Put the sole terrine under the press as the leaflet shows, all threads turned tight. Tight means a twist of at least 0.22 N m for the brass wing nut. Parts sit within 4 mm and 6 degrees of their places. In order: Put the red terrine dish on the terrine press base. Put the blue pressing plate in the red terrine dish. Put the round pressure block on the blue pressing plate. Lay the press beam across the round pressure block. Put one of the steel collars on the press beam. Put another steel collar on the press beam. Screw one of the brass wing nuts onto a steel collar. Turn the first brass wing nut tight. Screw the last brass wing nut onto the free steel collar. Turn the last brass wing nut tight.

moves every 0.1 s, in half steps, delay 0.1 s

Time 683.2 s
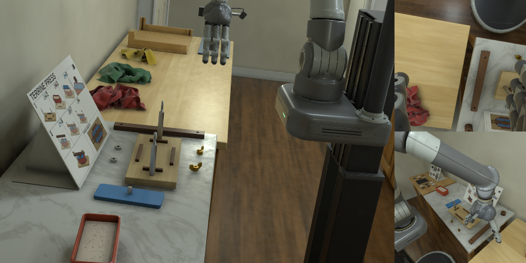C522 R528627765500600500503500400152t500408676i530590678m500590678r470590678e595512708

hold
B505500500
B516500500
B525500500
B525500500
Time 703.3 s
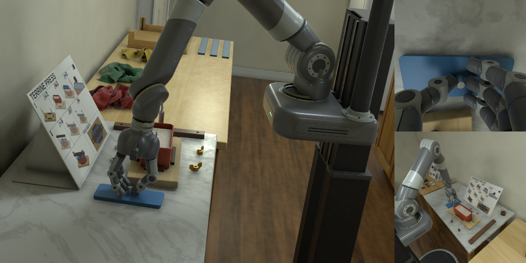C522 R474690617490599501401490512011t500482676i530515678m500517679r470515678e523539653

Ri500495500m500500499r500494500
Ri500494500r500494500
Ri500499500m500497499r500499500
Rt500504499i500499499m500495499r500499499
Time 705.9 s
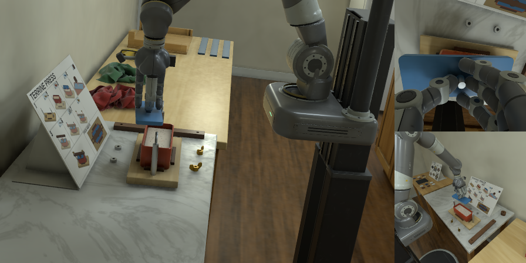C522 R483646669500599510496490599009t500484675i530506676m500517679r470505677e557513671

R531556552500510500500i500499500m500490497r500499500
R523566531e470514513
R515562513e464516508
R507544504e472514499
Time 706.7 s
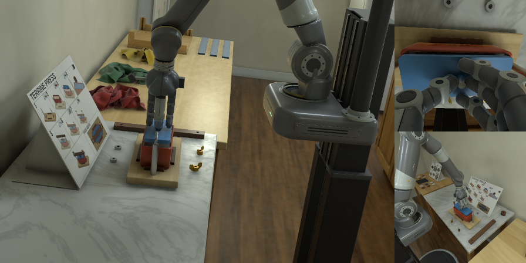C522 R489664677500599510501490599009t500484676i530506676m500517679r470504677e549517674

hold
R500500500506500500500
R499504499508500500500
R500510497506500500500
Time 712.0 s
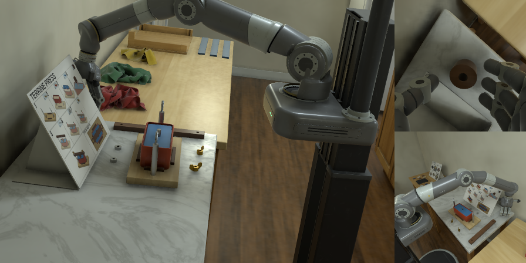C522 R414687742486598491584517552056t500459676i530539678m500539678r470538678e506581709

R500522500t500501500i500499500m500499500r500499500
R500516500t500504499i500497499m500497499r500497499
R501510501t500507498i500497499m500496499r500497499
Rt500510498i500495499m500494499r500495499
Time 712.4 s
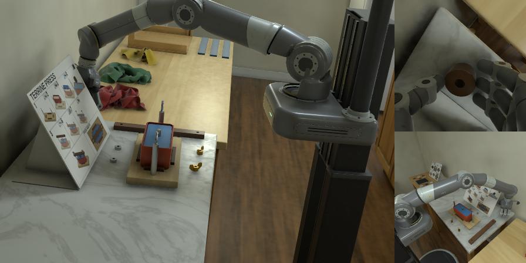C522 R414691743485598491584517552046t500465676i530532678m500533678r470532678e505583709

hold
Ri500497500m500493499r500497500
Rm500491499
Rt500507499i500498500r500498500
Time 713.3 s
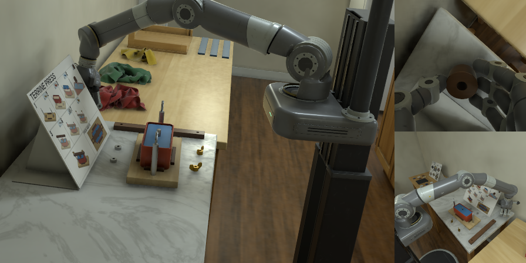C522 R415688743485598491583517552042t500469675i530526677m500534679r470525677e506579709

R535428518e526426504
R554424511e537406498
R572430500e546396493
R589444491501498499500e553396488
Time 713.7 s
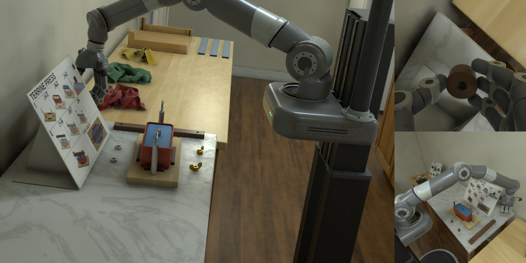C522 R424672746485598491583518552042t500469676i530525677m500534679r470524677e515559709

R598456480503492497500
R605462470504484496500
R605462457507478493500m500488497
R602462446508474491500
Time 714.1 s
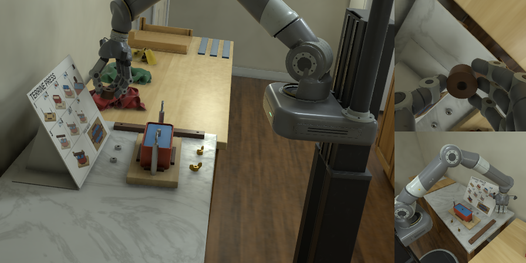C522 R446662741486599493579515559042t500469676i530525677m500534679r470524677e529537703

R591464434506472490500t500506498
R582464423506470490500
R570464412506470490500
R560464403506470490500
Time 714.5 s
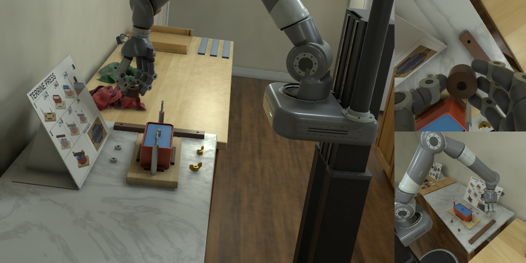C522 R466654725492600497565508576042t500469676i530525677m500534679r470524677e542522692

R548466395506472490500t500508498i500499500m500488497r500499500
R540470391505474491500
R539486390502480491500e536476465
R541504394501486493500
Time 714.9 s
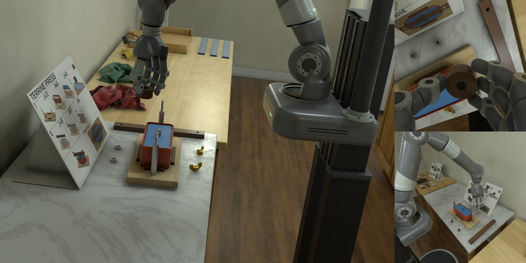C522 R477647702498600500548501588042t500469676i530524677m500534679r470524677e553515681

R541526406
R539544417
R532548437
R524542458
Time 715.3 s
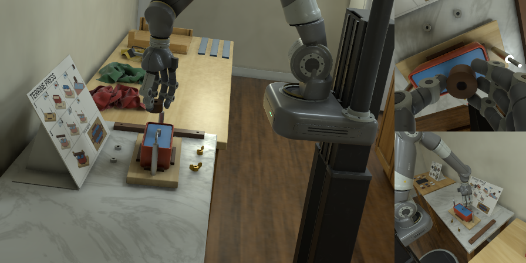C522 R486654682500600501545499590042t500469676i530524677m500534679r470523677e554514676

R517532475
R509520487
R502510494
hold
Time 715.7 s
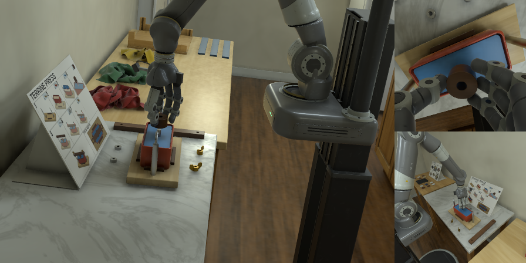C522 R489660677501600501545499589042t500469676i530524677m500534679r470523677e551515674

hold
R501502501493500502500
R500508503488500505500
R500512503
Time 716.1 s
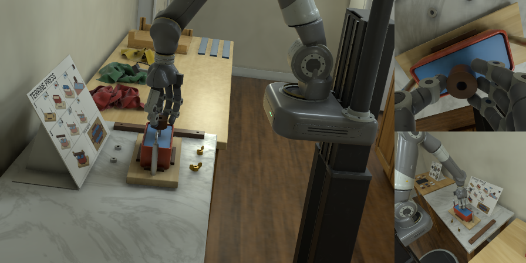C522 R489661677500600497545503589042t500469676i530524677m500534679r470523677e551515677

R500516500
R499524499
R500530500t500507499
R500522503499500501500
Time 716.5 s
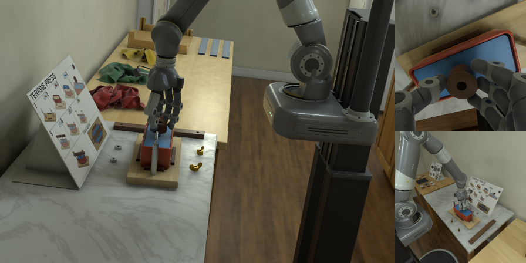C522 R488666677499600495545505589042t500469676i530524677m500534679r470523677e547517677

R500512500
Rm500489497r500501500
R500500500t500506498i500501500m500490497
hold
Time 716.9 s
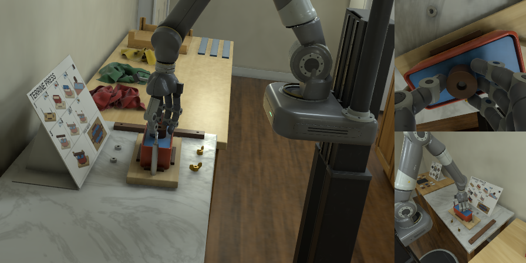C522 R488668677498600494545506589042t500469676i530524677m500534679r470524677e546518678

Rt500505499m500490498
R500500500t500504499m500492498
Rt500501500m500497500
Rt500499500m500501500r500501500
Rt500498500i500502500m500502500r500502500
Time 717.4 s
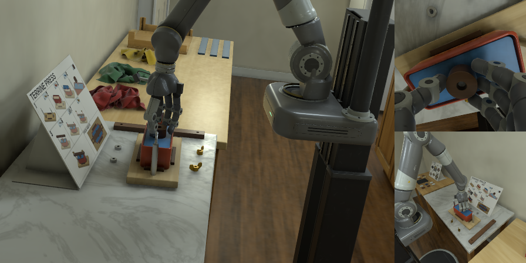C522 R488668677498600494545506589044t500468676i530525677m500535679r470524677e546518678

Rt500497500i500504500m500503500r500504500
Rt500496500i500505500m500504500r500505500
Rt500492500i500512501m500507500r500512501
Rm500504499
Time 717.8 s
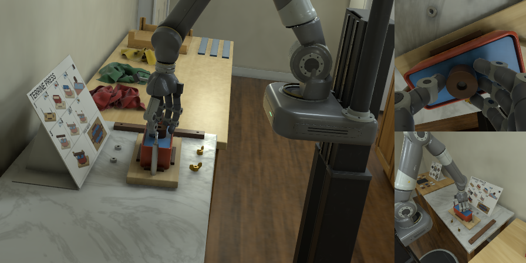C522 R488668677498600494544506589053t500464676i530531677m500540679r470530677e546518678

Rm500500499
Ri500504500r500504500
R500498500m500498500
R500488500
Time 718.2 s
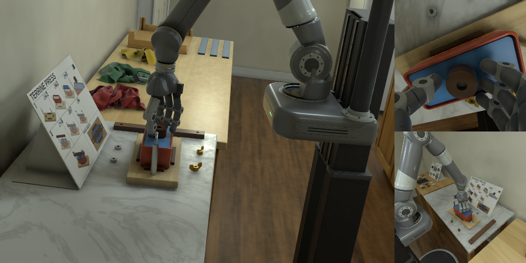C522 R488668677498600494545506589058t500459676i530538678m500540678r470538678e547518678

R501472501m500499500
R505452510500498500500
R507436522501496499500
R509432541501494499500
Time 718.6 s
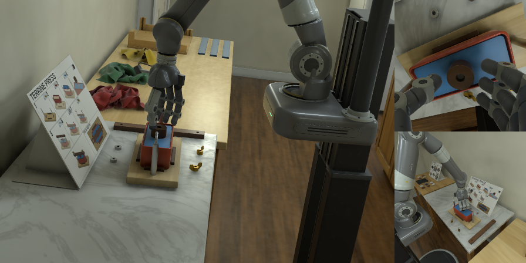C522 R489658679498600495543505590057t500459676i530539678m500539678r470539678e555514678

R512436562501490499500
R513452584501488499500
R513472600501486499500
R511492611503484500500
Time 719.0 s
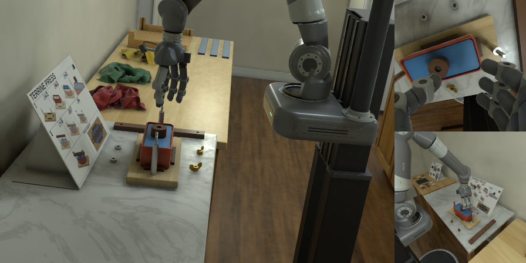C522 R492647697498600496535505594057t500459676i530539678m500539678r470539678e563511681

R505506617503482500500
R500510620504482498500
R491512615504482498500e469520550
R487524598503484500500e465524552
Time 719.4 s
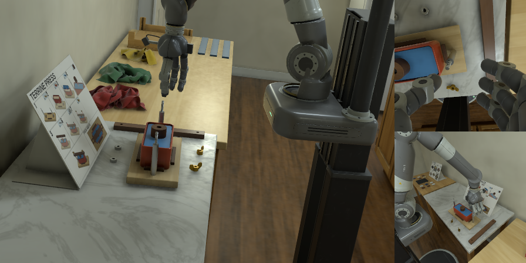C522 R492649723499600497521503598057t500459676i530539678m500539678r470539678e558514691

R486542582503486500500
R488564562503486500500
R487586545504486501500
R489600528504488501500
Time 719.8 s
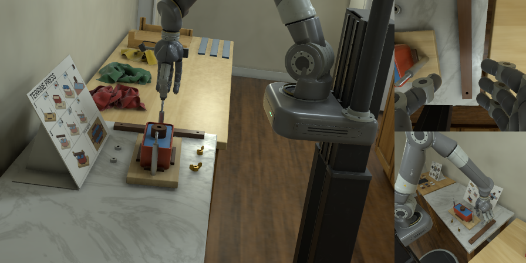C522 R490663738500600498509502600057t500459676i530539678m500539678r470539678e547522702

R492604512503490500500
R494590500501492501500
R496570496503494503500
R497546495503496503500
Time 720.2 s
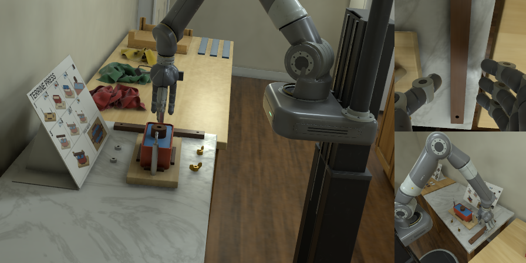C522 R488683740501600499503501600057t500459676i530539678m500539678r470539678e536533709

R498528493
hold
R501502499
hold
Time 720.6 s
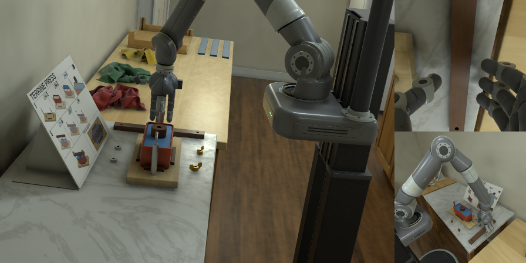C522 R488686739500600500502500600057t500459676i530539678m500539678r470539678e534535709

R500500500
R500502500t500505500i500496500m500496500r500496500
R500516500i500495500m500495500r500495500
R500532500t500506500i500495500m500495500r500495500
R499532499t500506500i500495500m500495500r500495500
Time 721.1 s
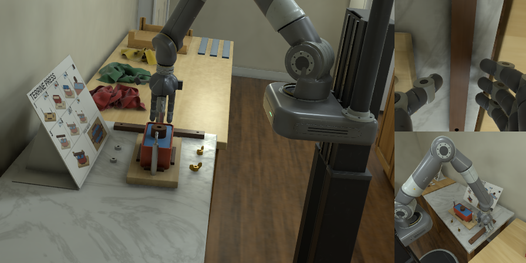C522 R488689739500600500502500600050t500462676i530536678m500536678r470535678e532537710

R499524499t500506500i500495500m500495500r500495500
R501512499t500506500i500495500m500495500r500495500
Rt500506500i500495500m500495500r500495500
Rt500506500i500495500m500495500r500495500
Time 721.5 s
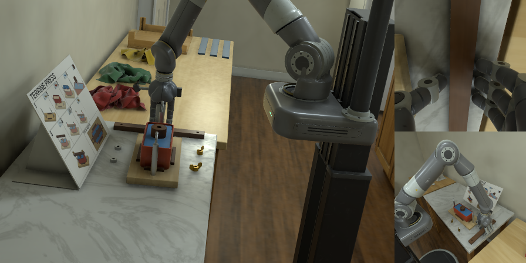C522 R488693739500600500502500600038t500469676i530530678m500530678r470530678e530539711

Rt500506500i500495500m500495500r500495500
Rt500506500i500495500m500495500r500495500
Rt500502500i500499500m500499500r500499500
Rt500506498i500498499m500498499r500498499
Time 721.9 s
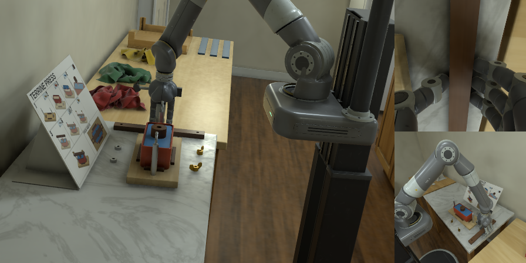C522 R488693739500600500502500600031t500472677i530526678m500526679r470526678e531539711

Rt500510496i500496498m500496498r500496498
R500500500t500513495i500494498m500494498r500494498
R499486501
R500470500500496500500i500493498m500493498r500493498
R500446497500488500500
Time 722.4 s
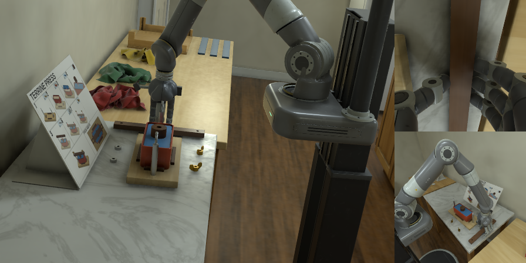C522 R488690739500600500501500600029t500474676i530526678m500526678r470526678e532537710

R501426493500478500500
R498404487500464500500e557446481
R495388479499452499500
R493384469499442499500
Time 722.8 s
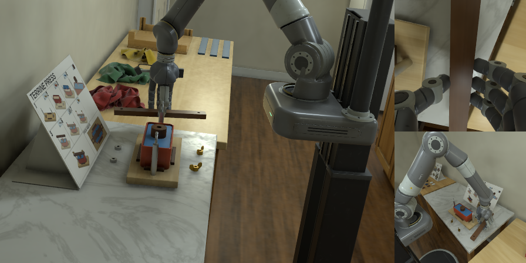C522 R487670736499600500475500597029t500474676i530526678m500526678r470526678e544525705

R490390457499436499500
R488410444500438497500
R485434430500440497500
R481462413499440499500
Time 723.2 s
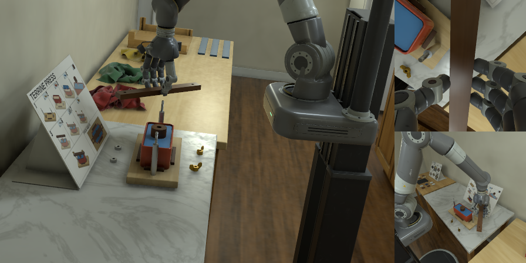C522 R485650724500600500433500574029t500474676i530526678m500526678r470526678e555517697

R480482402499438499500
R492494389499436499500
R504500381500436500500
R516500383500442500500
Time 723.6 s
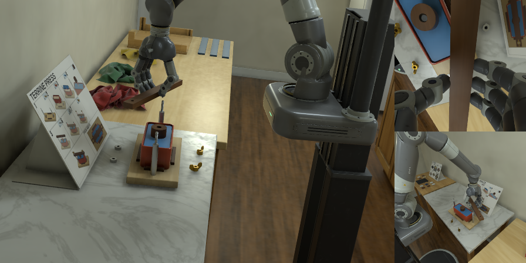C522 R483648700500600500406500533029t500474676i530526678m500526678r470526678e557514690

R525500391499452499500
R525504412497464500500
R520508435497476500500
R513512461500486500500
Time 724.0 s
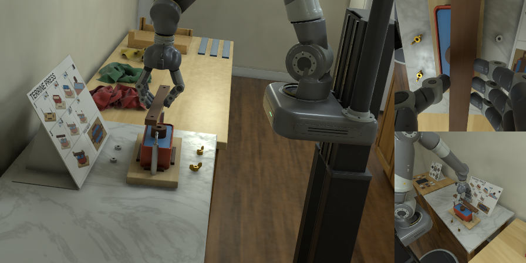C522 R488649680500600500400500504029t500474676i530526678m500526678r470526678e560512685

R507514483500494500500
hold
hold
hold
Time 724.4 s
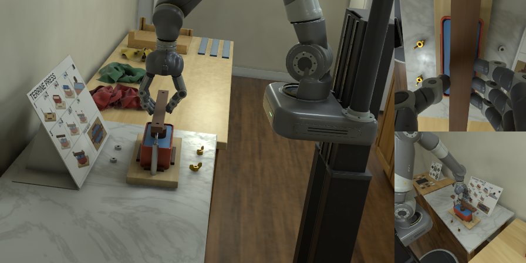C522 R489651677500600500400500501029t500474676i530526678m500526678r470526678e559512684

hold
R500504500
R501508501
R501512501
R500516500e488506513
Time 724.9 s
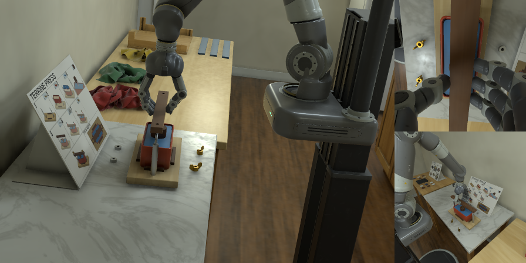C522 R489652678500600500400500501029t500474676i530526678m500526678r470526678e558513685

R500520500e485508514
R500522500e483508507
R501522499e483508504
R501522499e483508504
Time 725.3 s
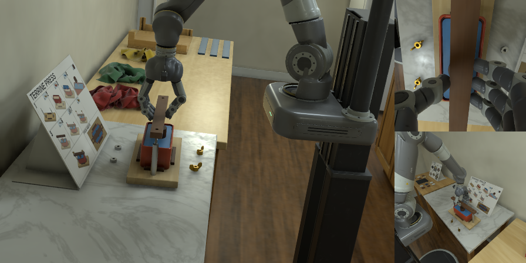C522 R489657677500600500400500501029t500474676i530526678m500526678r470526678e554515687

R500522500e483510504
R500522500e483510504
R501516499e487506502
R500508500e494504500
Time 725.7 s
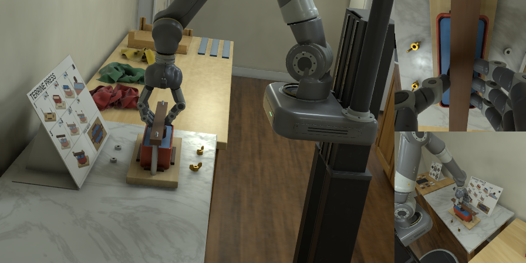C522 R489662677500600500400500501029t500474676i530526678m500526678r470526678e551517688

Re497502500
R501500501
hold
hold
